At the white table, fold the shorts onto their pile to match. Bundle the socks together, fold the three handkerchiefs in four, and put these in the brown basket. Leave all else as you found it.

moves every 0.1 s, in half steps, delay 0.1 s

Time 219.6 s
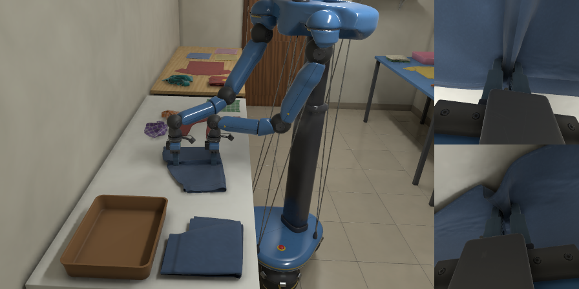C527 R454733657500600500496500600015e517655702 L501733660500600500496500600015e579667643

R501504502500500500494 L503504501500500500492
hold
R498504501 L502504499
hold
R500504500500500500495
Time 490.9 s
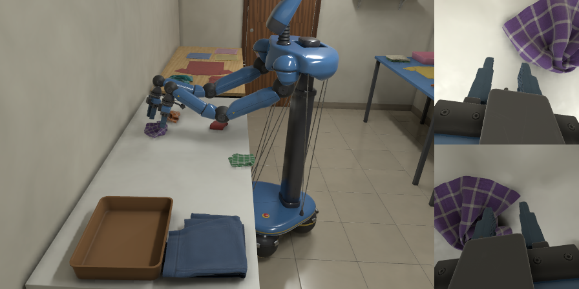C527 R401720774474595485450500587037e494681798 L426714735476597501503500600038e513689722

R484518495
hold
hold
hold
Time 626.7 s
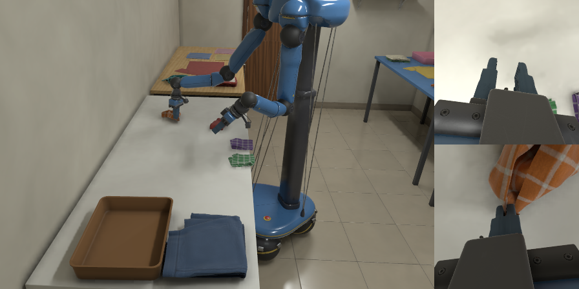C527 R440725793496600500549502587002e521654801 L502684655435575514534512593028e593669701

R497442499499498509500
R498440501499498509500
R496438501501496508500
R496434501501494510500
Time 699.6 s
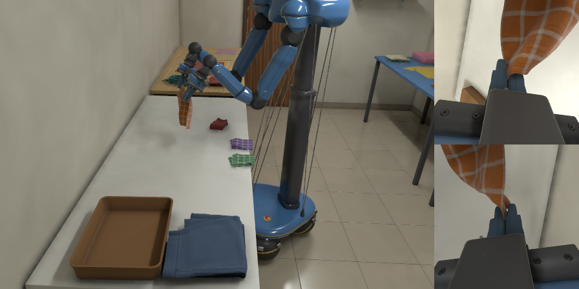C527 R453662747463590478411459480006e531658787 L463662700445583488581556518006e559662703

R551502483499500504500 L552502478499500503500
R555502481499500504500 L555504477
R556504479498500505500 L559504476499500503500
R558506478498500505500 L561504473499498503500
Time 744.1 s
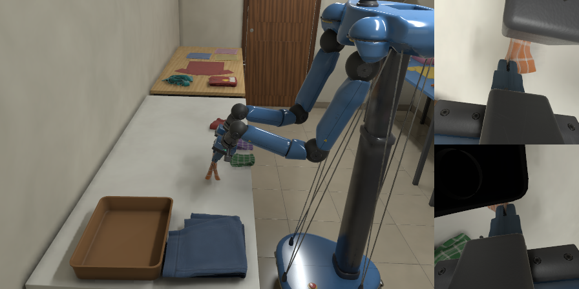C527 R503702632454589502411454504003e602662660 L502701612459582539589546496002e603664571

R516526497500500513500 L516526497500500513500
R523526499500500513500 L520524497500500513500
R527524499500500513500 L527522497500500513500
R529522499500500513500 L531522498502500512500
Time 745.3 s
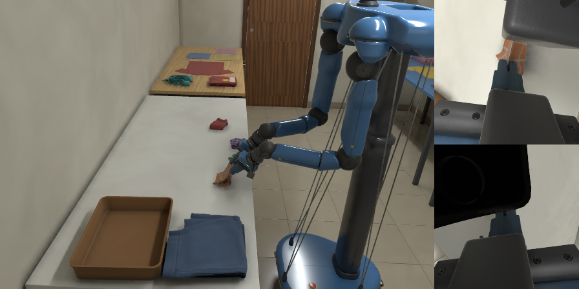C527 R524716630434575503425434504003e629669670 L523715610440569540575566496002e633669564

R538522500501500508500 L537522498501500508500
R537522498500500506500 L537522498501500508500
R535522498500500506500 L537522498500500506500
R535522498500500506500 L535522498500500506500
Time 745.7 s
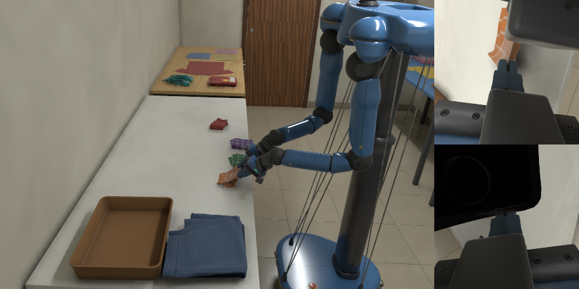C527 R533721630429571504429429503003e637669675 L532720610436565540570571497002e643668560

R534520499500500506500 L534520499500500506500
R532520500500500506500 L531520498500502506500
R529520499499500504500 L529518499
R529518499501500504500 L527518499501500504500
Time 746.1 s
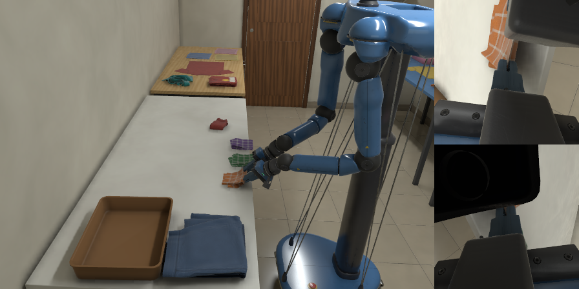C527 R540725629426567504433426503003e641668679 L539724609433562541567574496002e649666557

R527518499501500504500 L527518499
R525518500 L527518497501500504500
R525518500499500503500 L525518498499500504500
R523516500 L525516500
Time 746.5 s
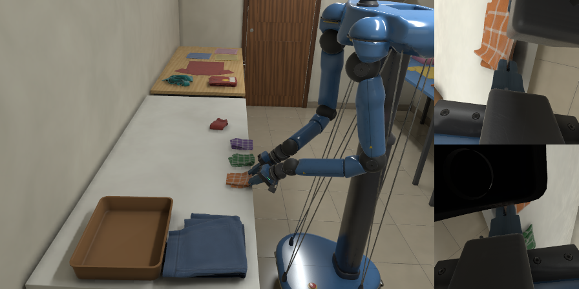C527 R546729629424565504435424503003e643668682 L545728609432561541565576497002e653665555

R521516499501500502500 L521514499501500502500
R513510500501500502500 L513510500
hold
R500500500
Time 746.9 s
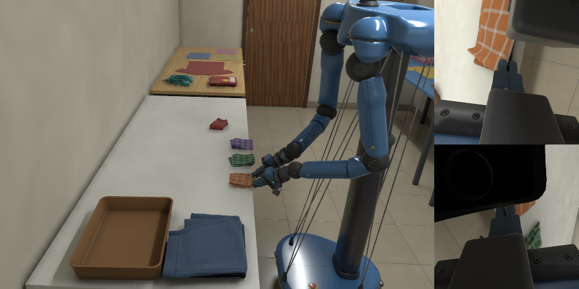C527 R550732629423564504436423503003e644668684 L549731609431560541564577497002e655664553

hold
R500498500500500500510 L499498498500500500510
R498496501500500500505 L499496498500500500506
R496496501500500500509 L498496501500500500510
R496496499 L496496501
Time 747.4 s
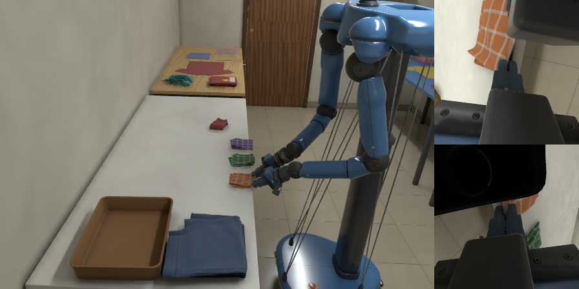C527 R549732629423564504436423503012e644668684 L548731609431560541564576497005e655664553

R496496499500500500512 L496494499500500500506
R496494499 L496494499
L496496501
R500498500 L500498500
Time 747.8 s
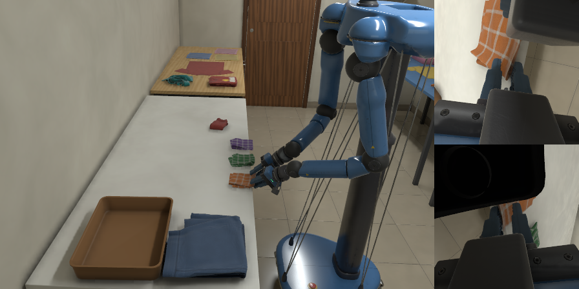C527 R548731629423564504436423503018e644668683 L547730609431560541565576497018e655664553

R504498501 L504498499
R515498499 L511498496
R523496499500500500504 L519496494500500500505
R527492499 L525492493
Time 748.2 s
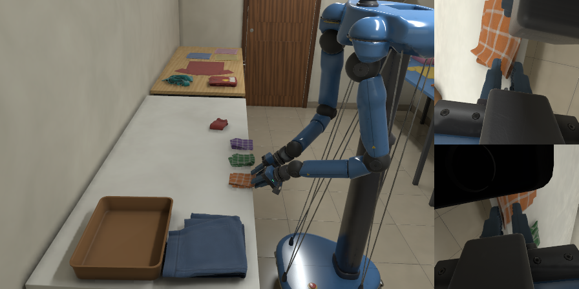C527 R550731629424564504436423503018e644667684 L549729608431560541565576497018e656664553

R529490499500500500510 L529490492500500500510
R527490499 L525490492
R522488501500500500509 L517488494
R515490518501500502500 L511492502497498503500
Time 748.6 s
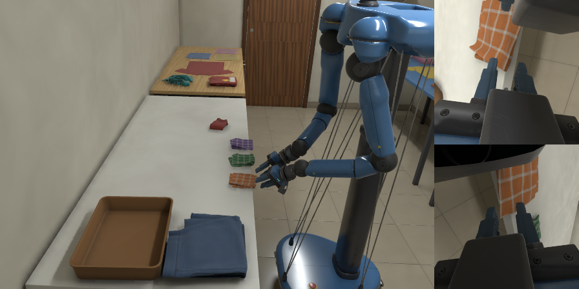C527 R556728629423564504436423503029e645667688 L555727607431560541565576497028e661662549

R507492533 L510498509495494504504
R507492544499500504500 L509500514495494504500
R506492549500500506505 L507500514496494506500
R508492554500500506500 L506500517496494506500
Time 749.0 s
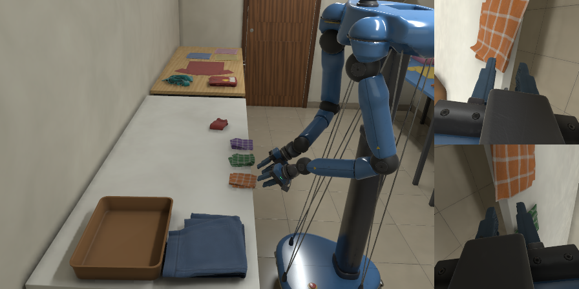C527 R558726636422562504438422503034e650665693 L557727609428559536562578496032e659661545

R507494559500500506500 L504498518496492506503
R504498562500500506500 L502500518494490508500
R501502565502500506500 L502500518494490508500
R500504563502500506500 L500500519496490506500
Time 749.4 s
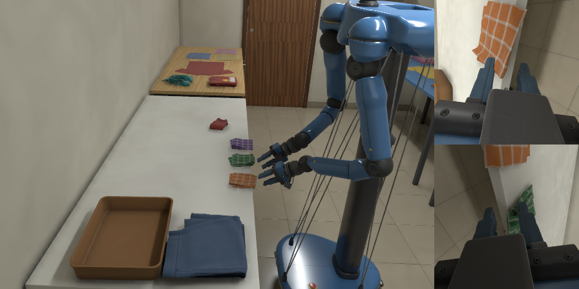C527 R560726650419559504441419503034e660661698 L558727613423556529558581497035e653662540

R500504561500500506503 L500500519496490506503
R499504558500500506500 L498502518494492506500
R499504553500500506500 L497502516495492504500
R501504546500500506500 L499502515495494504500
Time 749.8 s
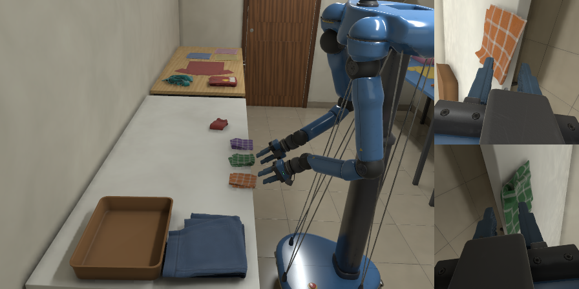C527 R559727663417555504445417503034e672658692 L557727617419554522555584497038e645664541

R501504540 L498502513497494503500
R500502523501500502500
hold
hold
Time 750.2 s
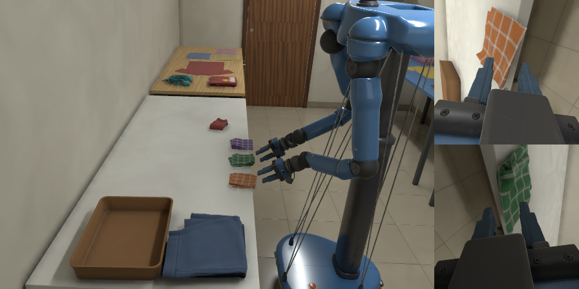C527 R560727670415553504447415502037e678657682 L557727619417553518553585498038e641665544

hold
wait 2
R492504501 L492506501
R482510502 L484512501
R476516504 L475514502498500501500
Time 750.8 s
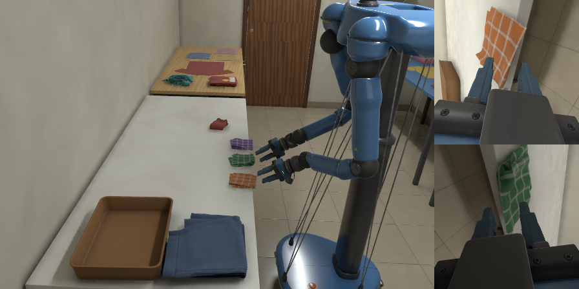C527 R559728670415553504447415502037e677658681 L556728619417553518553585498038e641666544

R473516503 L472516503
R473518503 L473518501
R475518502 L473516501
R479514501 L477514500
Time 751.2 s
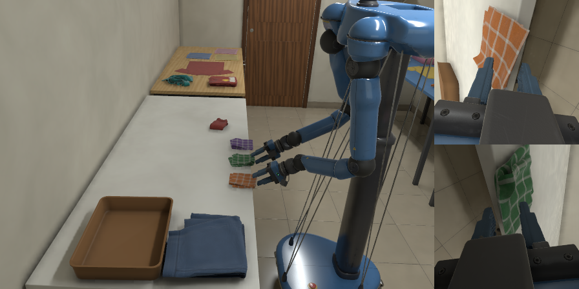C527 R553731670415553504447415502037e671661678 L550731619417552518553585497038e641667549

R482510502500500500494 L481512500500500500494
R490506501 L489506499
R497500499500500500488 L498500501500500500488
R504498499 L503498501
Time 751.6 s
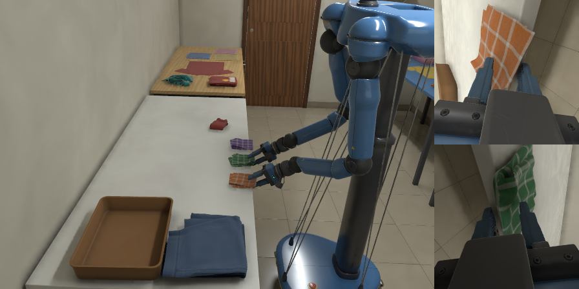C527 R549734671415553504447415502037e667662677 L546734620417553518553585497038e639667553

R504496501500500500488 L504496501500500500481
hold
R502498499500502500494 L500496500500500500494
R502498499 L502498499
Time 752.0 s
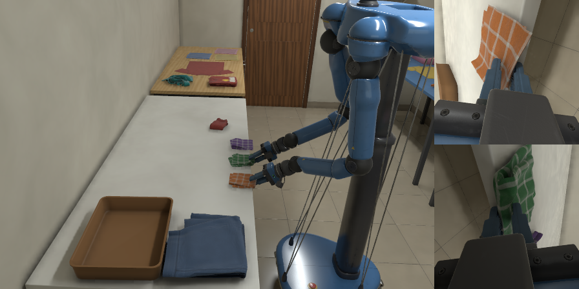C527 R550733671415553504447415502019e668662677 L547733620417552518553585497019e639667552

R502496499500500500495 L500496500500500500495
R502496499 L500496500
R502498499500500500495 L498494501501500502495
R502498499 L500496500
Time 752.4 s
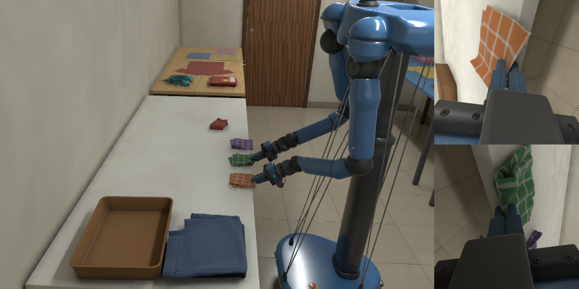C527 R550733670415553504447415503006e669662677 L548733620417553518554584497007e640667552

R503498501 L501500497
hold
L500500500
hold
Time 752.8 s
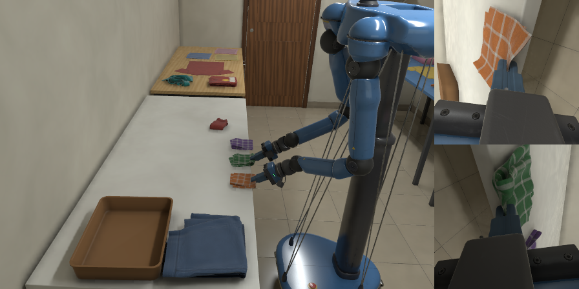C527 R551732671415553504447415503003e669662677 L547733620417552518553585497003e640667552

hold
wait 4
R491488503501500496500 L492488501501500496500
R482476502499500492500 L483474500499500492500
R478472499499500492500 L480470498499500492500
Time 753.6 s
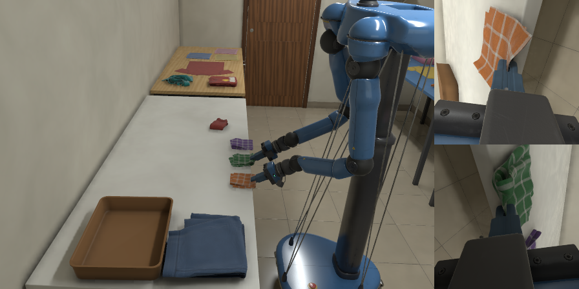C527 R550731671416554504446416502003e669662677 L547732620417553518554584497003e640667552

R477470500499500492500 L478470499499500492500
R477468500499500490500 L477468500499500492500
R477466500499500490500 L477466500501500489500
R475466500499498492500 L477466500499498490500
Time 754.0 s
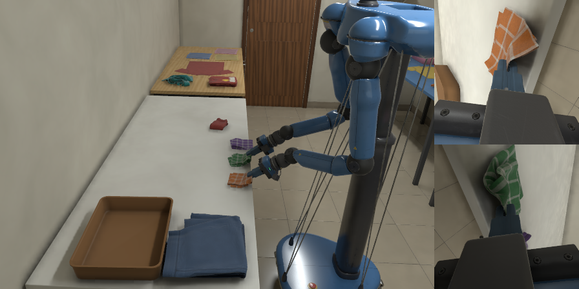C527 R545725671420560504440420503003e667663676 L542725619421559518559580497003e641667553

R473464501499500492500 L476464498497498492500
R473462501501500491500 L473462496497498492500
R472460499501500489500 L472462497497498491500
R470460498499500490500 L470460498497498491500
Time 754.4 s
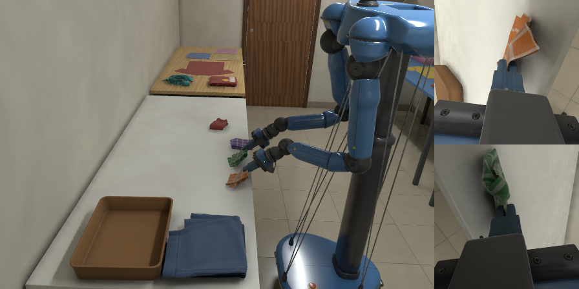C527 R539717671424565504435424503003e662664675 L537717619425565516565576497003e639668556

R468458498499500490500 L467458496499498490500
R468458498501500489500 L466460495498496488500
R465458497501500489500 L464460493496496489500
R461460492499500490500 L461460492497498491500
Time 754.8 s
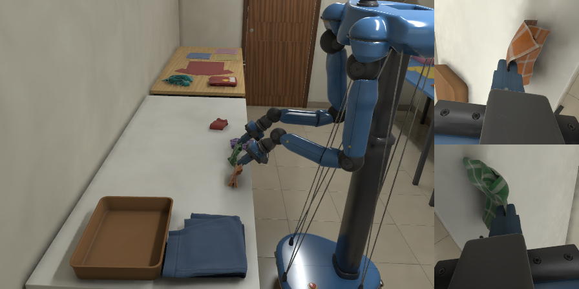C527 R532708670429571503429429503003e653667674 L530708618431571514571570497003e634669562

R458460489499500490500 L460462488497498491500
R458462487501500489500 L457462485497496491500
R454464484501500489500 L454464484497496491500
R454468482499500490500 L454468482497498491500
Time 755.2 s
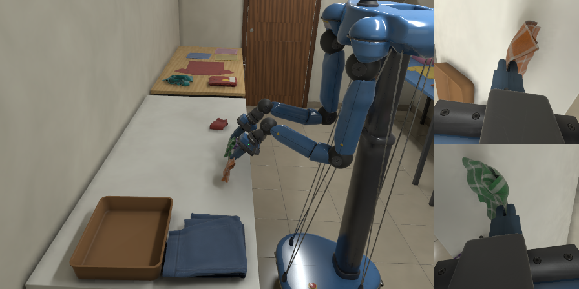C527 R523699668435576503424435503003e640669673 L521700616436576510576565497003e625669568

R454470482499500492500 L455470479495498491500
R453472480499500492500 L455472479496498493500
R452474478499500492500 L453476480497498492500
R454478478500500494500 L455478479498498494500
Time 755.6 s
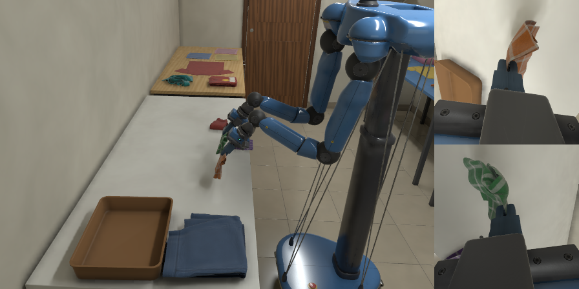C527 R513692664441581503420441504003e623668671 L510693611441580507580559496003e614667573

R455482479500500494500 L455480479498498494500
R455484479 L457484479498498494500
R457486479499500496500 L457486479499498496500
R459488480499498496500 L459486480499498496500
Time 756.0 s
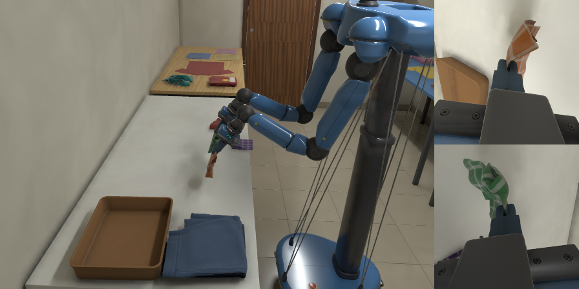C527 R502688659444583503417444504003e610665669 L500689607445583505583555496003e603664575

R460490482501498496500 L461488479497498497500
R462490481 L462490481497498497500
R464490483499500496500 L464490483499498496500
R464492483499500496500 L466490482
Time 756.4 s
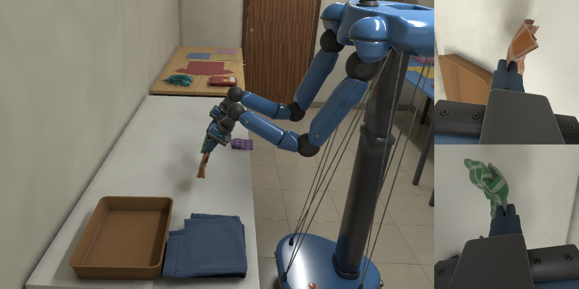C527 R493686655447585502415447503003e599661667 L491687602447585503585553496003e595661577

R466492482 L467490484499498498500
R469492483501500497500 L469490483499498496500
R472492486501500496500 L472492486499500496500
R482494491 L482494491
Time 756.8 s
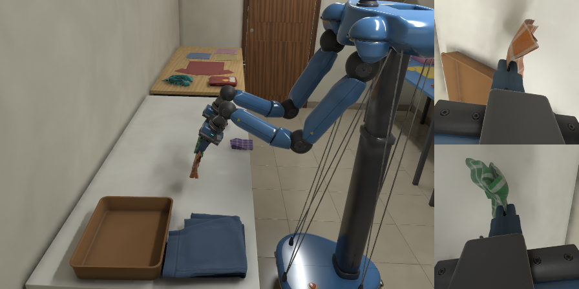C527 R486685651449586502414449503003e591657664 L484684599449586502586551497003e587657577

hold
hold
R503498501
hold
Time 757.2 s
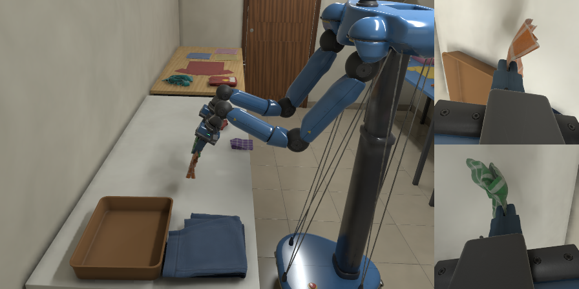C527 R483684650450587502413450503003e588655664 L481684597450587502587550497003e585656577

hold
hold
hold
hold
